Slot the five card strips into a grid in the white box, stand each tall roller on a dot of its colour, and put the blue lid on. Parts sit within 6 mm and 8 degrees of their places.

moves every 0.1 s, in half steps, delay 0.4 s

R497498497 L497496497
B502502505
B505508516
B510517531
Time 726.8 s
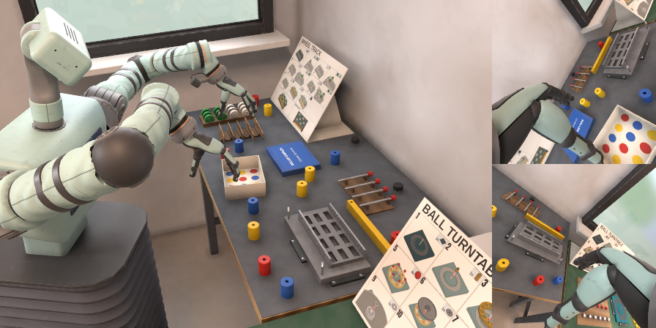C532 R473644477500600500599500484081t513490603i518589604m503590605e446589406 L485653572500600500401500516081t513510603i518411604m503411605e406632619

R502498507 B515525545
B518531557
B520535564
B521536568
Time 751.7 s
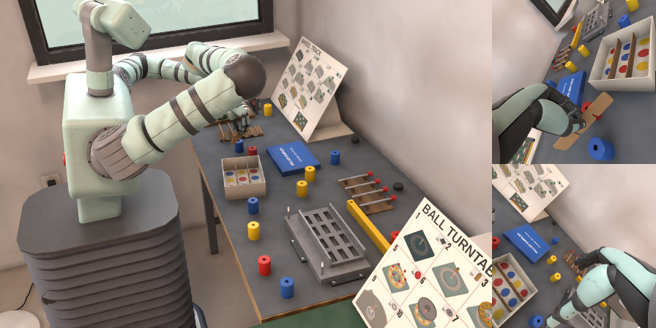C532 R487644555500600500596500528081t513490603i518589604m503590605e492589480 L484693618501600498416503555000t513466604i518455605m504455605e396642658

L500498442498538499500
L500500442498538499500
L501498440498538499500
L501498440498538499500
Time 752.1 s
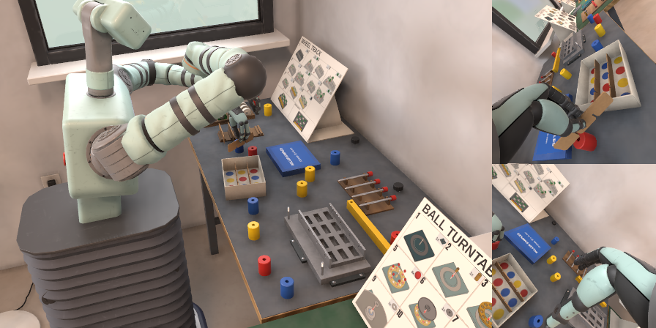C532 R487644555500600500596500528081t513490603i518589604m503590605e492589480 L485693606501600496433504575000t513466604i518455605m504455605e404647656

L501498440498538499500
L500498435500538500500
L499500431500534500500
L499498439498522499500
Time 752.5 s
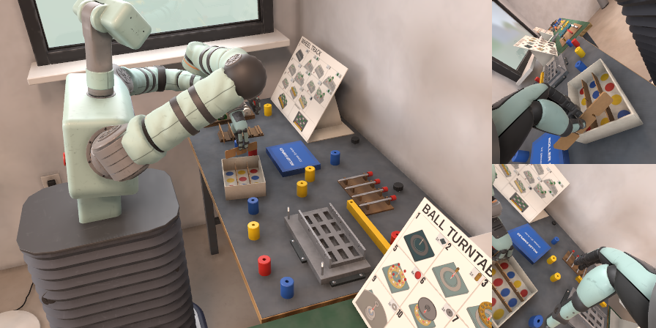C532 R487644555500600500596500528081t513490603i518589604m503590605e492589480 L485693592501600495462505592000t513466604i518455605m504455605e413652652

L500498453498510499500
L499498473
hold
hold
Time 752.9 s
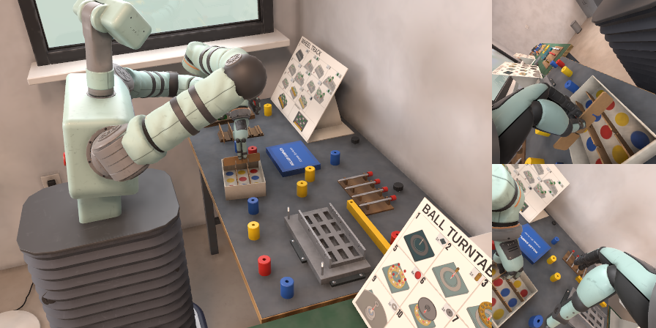C532 R487644555500600500596500528081t513490603i518589604m503590605e492589480 L485694578500600494488506599000t513466604i518455605m504455605e425656646

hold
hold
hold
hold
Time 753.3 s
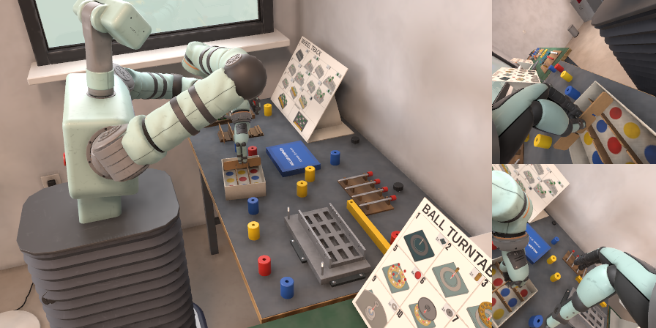C532 R487644555500600500596500528081t513490603i518589604m503590605e492589480 L486694573500600494491506599000t513466604i518455605m504455605e429658643

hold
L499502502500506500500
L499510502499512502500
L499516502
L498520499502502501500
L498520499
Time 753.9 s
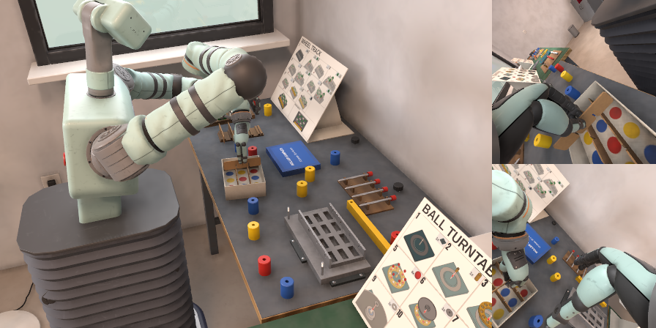C532 R487644555500600500596500528081t513490603i518589604m503590605e492589480 L486694573500600494491506599000t513466604i518455605m504455605e429658644

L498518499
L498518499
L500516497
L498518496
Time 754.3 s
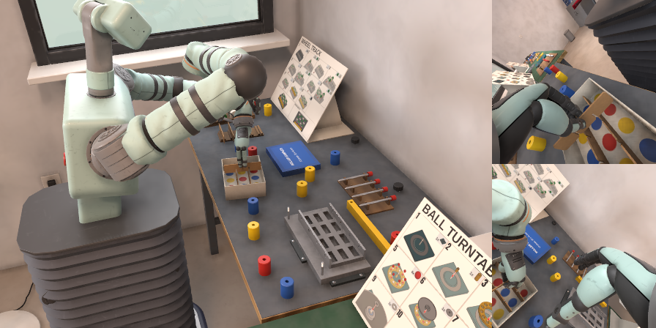C532 R487644555500600500596500528081t513490603i518589604m503590605e492589480 L486699574499600493496506600000t513466604i518455605m504455605e429660642

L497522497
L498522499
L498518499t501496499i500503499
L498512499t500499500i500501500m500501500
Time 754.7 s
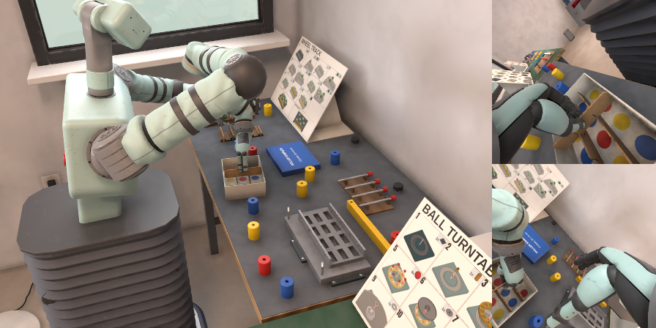C532 R487644555500600500596500528081t513490603i518589604m503590605e492589480 L486703574499600494496506600000t513466604i518455605m504455605e429662641

L498506499t500501500i500499500m500499500
Lt500501500i500499500m500498500
Lt500502500i500498500m500498500
Lt500502500i500497500m500497500
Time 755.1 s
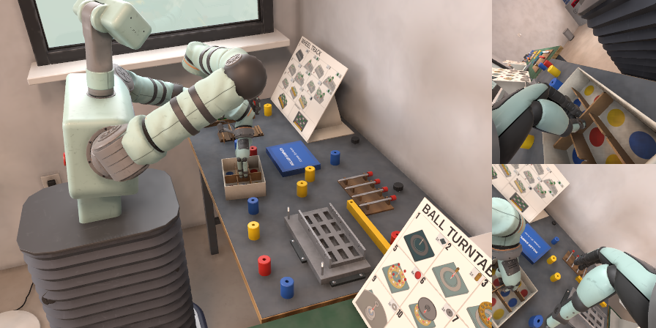C532 R487644555500600500596500528081t513490603i518589604m503590605e492589480 L486708574499600494496506600000t513466604i518454605m504455605e428665640

Lt500505500i500495500m500495500
hold
hold
L498480499t500502500
L499460502
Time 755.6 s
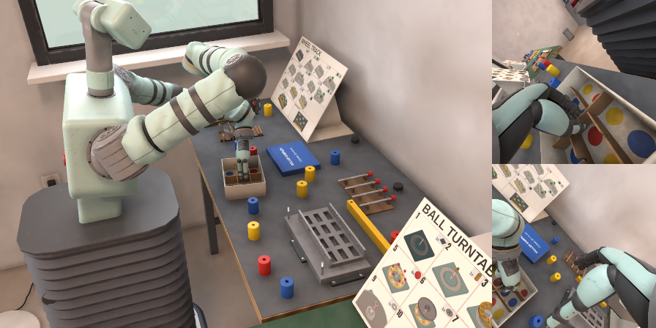C532 R487644555500600500596500528081t513490603i518589604m503590605e492589480 L486709574499600494496506600004t513469605i518452605m504453605e427665640

L496446520500496500500
L493442542500488500500t500502500i500498500m500498500
L490460552500478500500t500503500m500497500
L489484556502470501500i500498500
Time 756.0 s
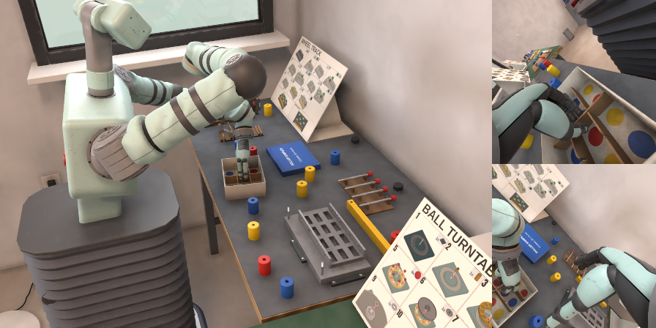C532 R487644555500600500596500528081t513490603i518589604m503590605e492589480 L486708574499600494496506600012t513473605i518448605m504448605e428665640

L490496555502466501500
L493498552502464501500
L493498549502464501500e453492518
L491500548502464501500
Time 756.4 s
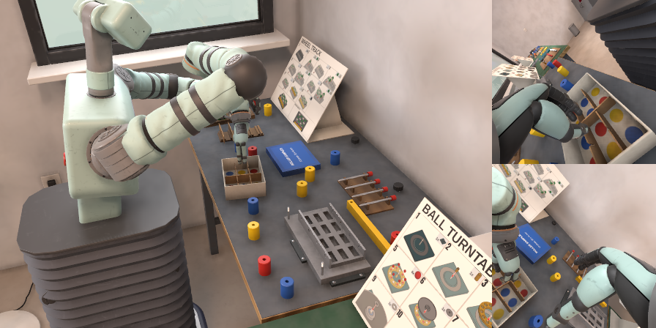C532 R487644555500600500596500528081t513490603i518589604m503590605e492589480 L485697582500600494486506599015t513475605i518447605m504447605e423657647

L491500548502464501500
L491500548502464501500
L491500548502464501500
L493500549502464501500
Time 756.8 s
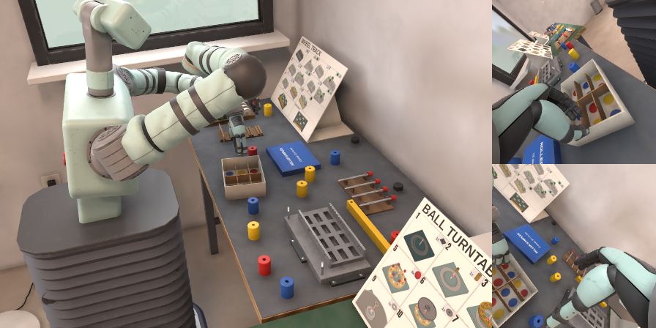C532 R487644555500600500596500528081t513490603i518589604m503590605e492589480 L483697594500600495460505591018t513476605i518446605m504445605e411654652

L493498549502464501500
L491500548502466501500
L492500546503464500500
L493498549503464500500
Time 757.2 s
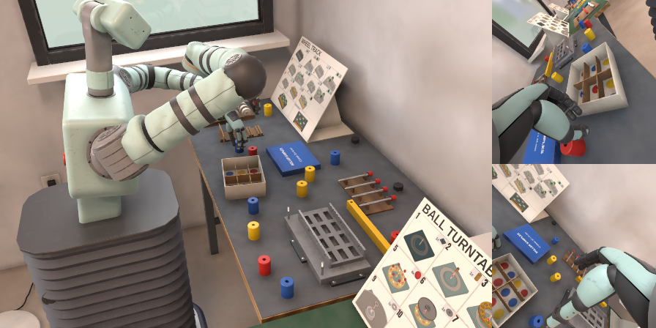C532 R487644555500600500596500528081t513490603i518589604m503590605e493589480 L481698604501600495439504579018t513476605i518446605m504445605e401650656

L493498549502464501500
L491498548502464501500
L491500548502464501500
L493500549502464501500
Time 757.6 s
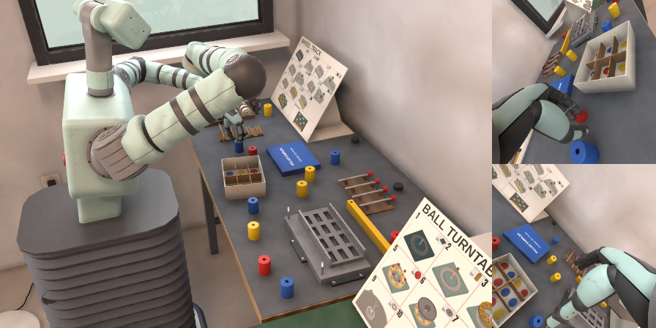C532 R487644555500600500596500528081t513490603i518589604m503590605e493589480 L480698617501600497417503556018t513476605i518446605m504445605e393645658

L493498549504464501500
L492498546504464501500
L491498548502466501500
L491500550502466501500
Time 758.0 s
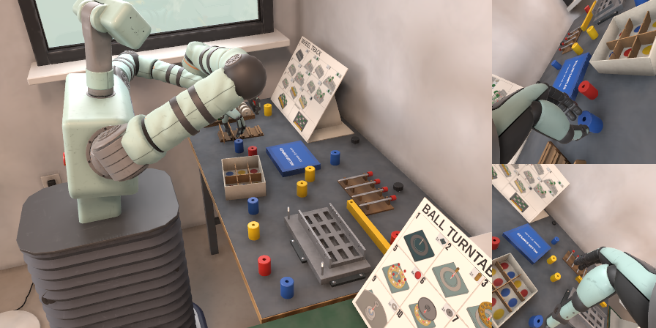C532 R487644555500600500596500528081t513490603i518589604m503590605e493589480 L478699628501600497405501531018t513476605i518446605m504445605e388639658

L492500556503466500500
L491498560503468500500
L492498553502478501500
L493498539
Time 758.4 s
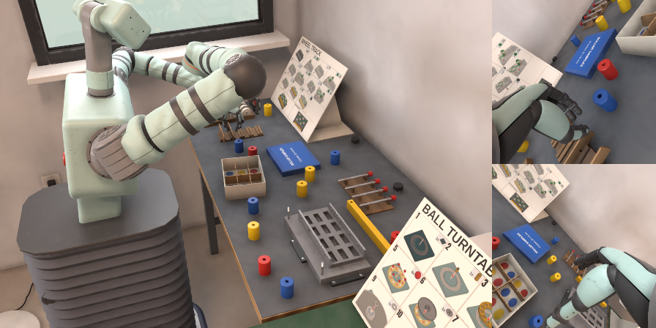C532 R487644555500600500596500528081t513490603i518589604m503590605e493589480 L477699640500600499400500504018t513476605i518446605m504445605e384635659

L496498520
hold
hold
L498496496500498500500
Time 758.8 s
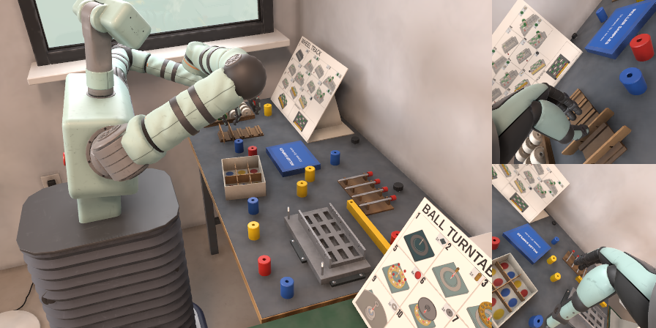C532 R487644555500600500596500528081t513490603i518589604m503590605e493589480 L475700652500600499401500483018t513476605i518446605m504445605e382633659

hold
hold
L498510499501502498500
L498526499t500496500i500503500m500503500
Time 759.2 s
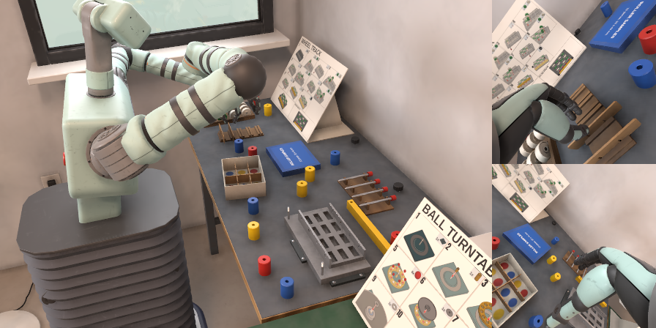C532 R487644555500600500596500528081t513490603i518589604m503590605e493589480 L475700656499600500402499481018t513476605i518446605m504445605e382632659

L497532497t500494500i500505500m500505500
L497528497i500506500
L497514497t500495500i500506500m500505500
L500502497t500495500i500506500m500505500
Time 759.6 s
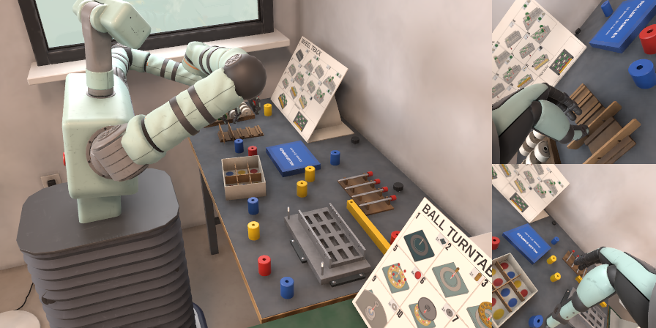C532 R487644555500600500596500528081t513490603i518589604m503590605e493589480 L475701656500600500402500481018t513476605i518446605m504445605e382633658

Lt500495500i500506500m500505500
Lt500495500i500505500m500505500
Lt500498499m500500499
Lt500494498i499505498m500501499
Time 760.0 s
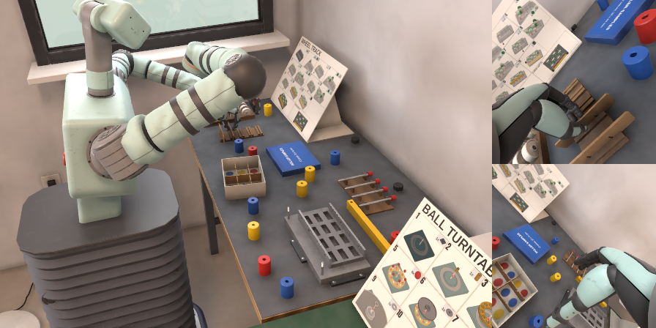C532 R487644555500600500596500528081t513490603i518589604m503590605e493589480 L475708656500600500402500481008t513471605i518451606m504450605e382638658

L497494497t500492497
L497478497t501491497i499506498m500503499
L498458496
L500438482
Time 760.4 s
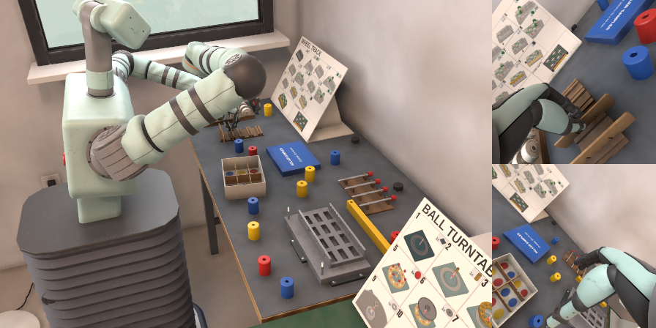C532 R487644555500600500596500528081t513490603i518589604m503590605e493589480 L475708656500600500402500481000t513468605i518456606m504455606e382639658

L503426466500504500500t501493498
L507442443500516500500
L508466426500526500500
L507486427498532499500
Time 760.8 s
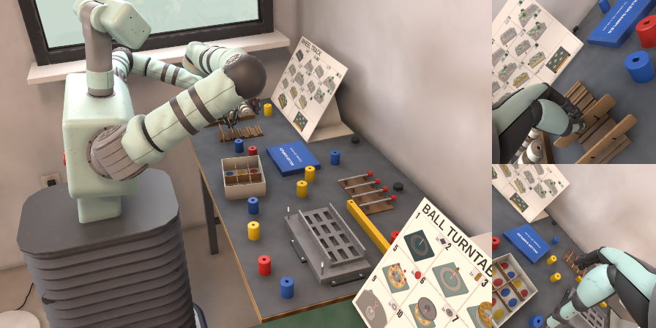C532 R487644555500600500596500528081t513490603i518589604m503590605e493589480 L475704656500600500402500481000t513467605i518456606m504455605e382635658

L506496434498536499500
L505498439498538499500
L505498439498536499500
L507498440498536499500
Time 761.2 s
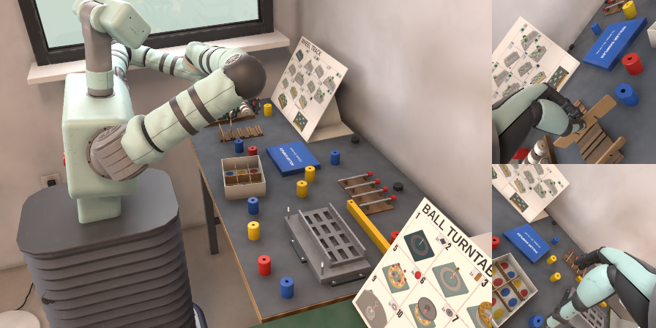C532 R487644555500600500596500527081t513490603i518589604m503590605e493589480 L476692644500600500400500492000t513467605i518456606m504455605e383629659

L507498440498536499500
L505498439498536499500
L505498439498536499500
L507498440498536499500
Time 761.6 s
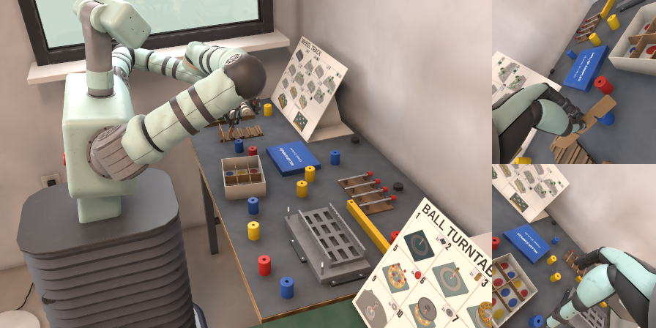C532 R487644555500600500596500528081t513490603i518589604m503590605e493589480 L478692630501600499402501520000t513467605i518456606m504455605e386633659

L507498440498536499500
L507498440498536499500
L505498439498536499500
L505498439498536499500
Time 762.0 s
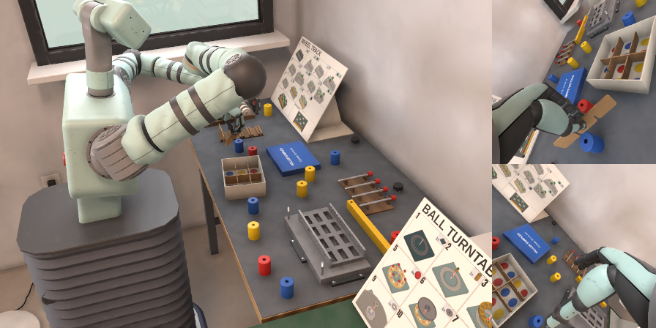C532 R487644555500600500596500528081t513490603i518589604m503590605e492589480 L480692617502600498411502546000t513467605i518456606m504455605e392639659

L507498440498536499500
L507498440498536499500
L507498440498536499500
L507498440498536499500e553532474
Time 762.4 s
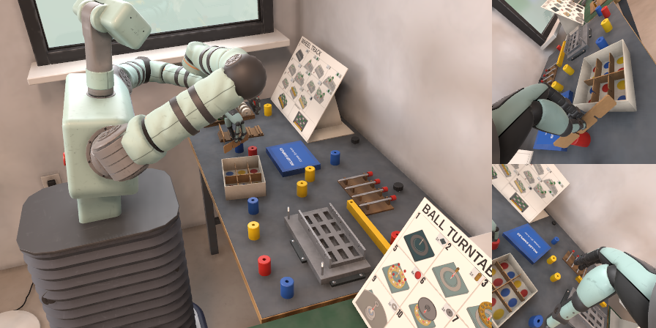C532 R487644555500600500596500528081t513490603i518589604m503590605e492589480 L481693606502600497425503566000t513467605i518456606m504455605e401646657

L507498440498536499500
L507498440498536499500
L506498437498534499500
L507500430500532497500
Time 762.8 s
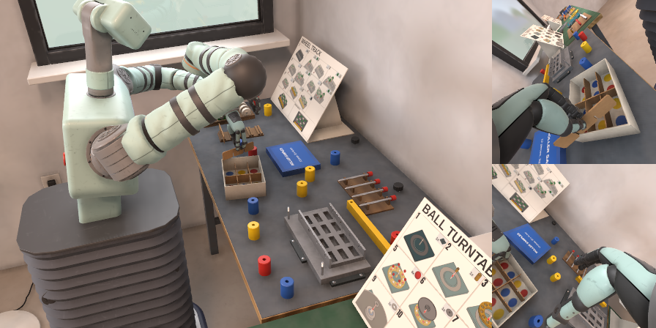C532 R487644555500600500596500528081t513490603i518589604m503590605e492589480 L483693591502600496450505586000t513467605i518456606m504455605e411652653

L507500427500530497500
L506498437500518500500
L505498454500508500500
L501496477
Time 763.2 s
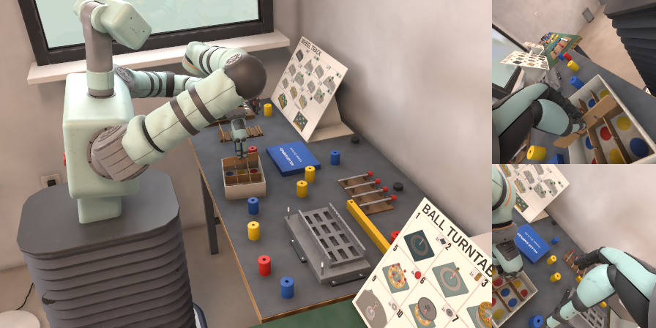C532 R487644555500600500596500528081t513490603i518589604m503590605e492589480 L485693577501600494476506597000t513467605i518456606m504455605e424657647

L498496493
hold
hold
L498504499499496504500
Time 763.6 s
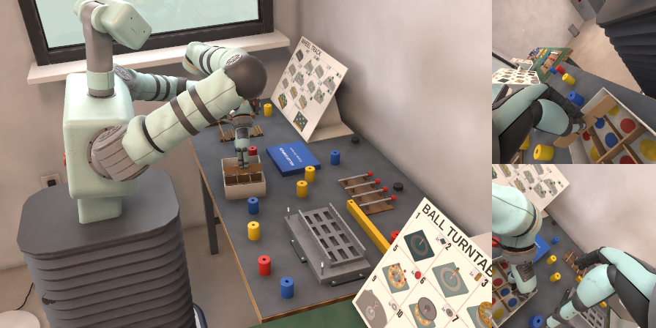C532 R487644555500600500596500528081t513490603i518589604m503590605e492589480 L487694564501600494491506599000t513467605i518456606m504455605e434660639

L500510497499492507500
L500514497499494504500
L498518499
L498520499
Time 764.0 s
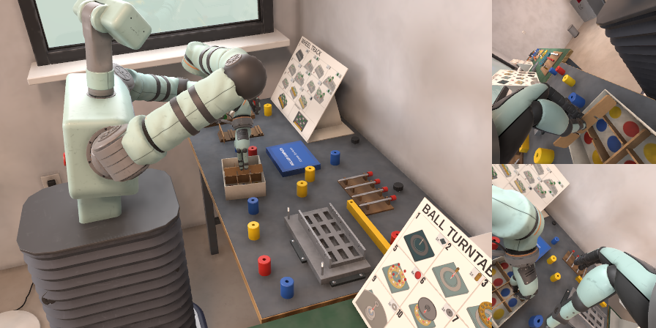C532 R487644555500600500596500528081t513490603i518589604m503590605e492589480 L487694563501600494491506599000t513467605i518456606m504455605e434660639

L498518499
L498516499
L498516499
L498520499
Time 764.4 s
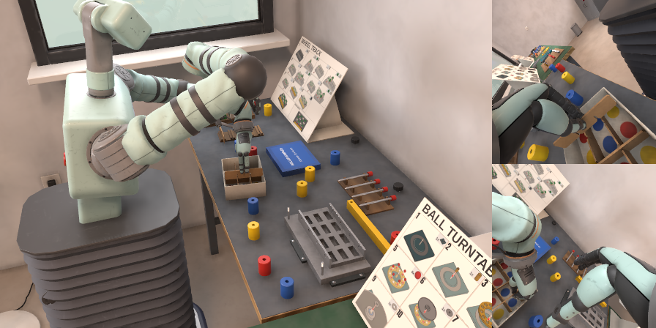C532 R487644555500600500596500528081t513490603i518589604m503590605e492589480 L487698563498600493487507599000t513467605i518456606m504455605e434662638

L498524499
L497522497
L497518497t501494498i500504498m500501499
L498512499t500498500i500501500m500501500
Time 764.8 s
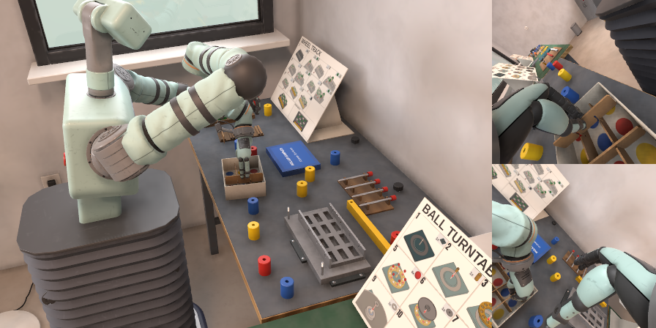C532 R487644555500600500596500528081t513490603i518589604m503590605e492589480 L487702563498600493487507599000t513467605i518456606m504455605e433664637

L498506499t500501500i500499500m500499500
Lt500501500i500499500m500499500
Lt500502500i500498500m500498500
Lt500503500i500497500m500497500
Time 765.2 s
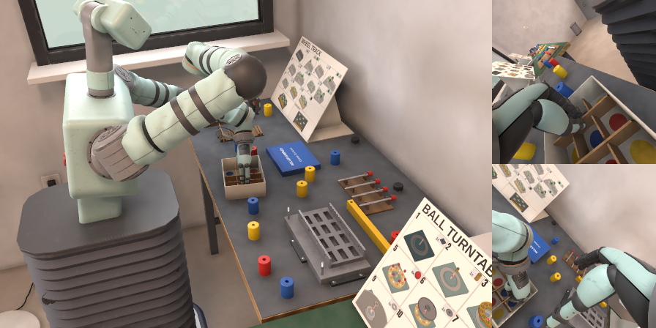C532 R487644555500600500596500528081t513490603i518589604m503590605e492589480 L486707563498600493487507599000t513467605i518456606m504455605e431667636

Lt500505500i499493500m500494500
Li500493500
hold
Li500498499
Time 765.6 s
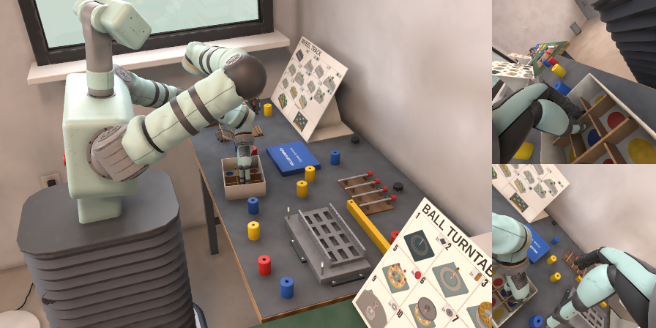C532 R487644555500600500596500528081t513490603i518589604m503590605e492589480 L487709563498600493487507599002t512469605i518455606m504454605e431668636

L500494497
L500478497
L497460503
L491446526500494500500
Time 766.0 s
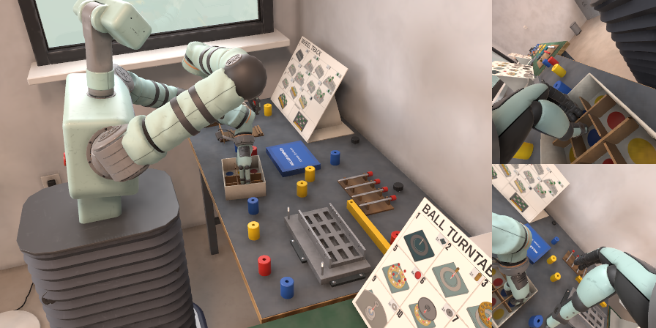C532 R487644555500600500596500528081t513490603i518589604m503590605e492589480 L487709563498600493487507599013t512473605i518448606m504448605e431668636

L487444549502486501500t500502499i500498500m500498500
L484464562502476501500
L481488568502468501500
L483498567502464501500t500501500e436490535
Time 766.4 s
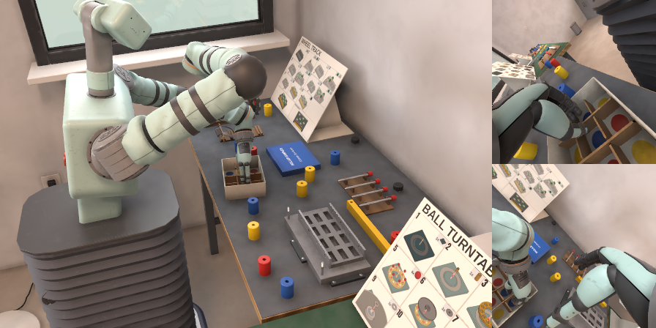C532 R487644555500600500596500528081t513490603i518589604m503590605e492589480 L487704564498600493487507599013t512474605i517448605m504448605e432665637

L485500561502464501500
L485500558502464501500
L485500558502462501500
L484500559502462501500
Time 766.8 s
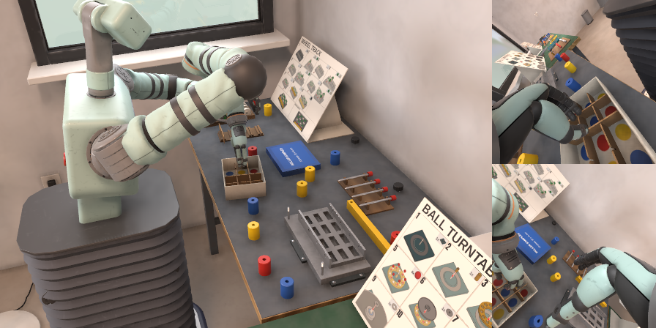C532 R487644555500600500596500528081t513490603i518589604m503590605e492589480 L483697577499600494470506595017t512475604i517446605m504446605e422658647

L484500559503464500500
L486500559504464501500
L486500559503464503500
L485500558502462501500
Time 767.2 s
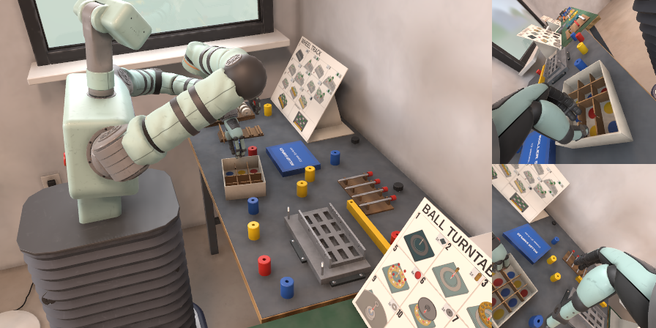C532 R487644555500600500596500528081t513490603i518589604m503590605e493589480 L480698591500600494444505583017t512476604i517446605m504446605e408654653

L485500558502462501500
L485498558503464500500
L484498559503464500500
L484500559502462501500e469478500
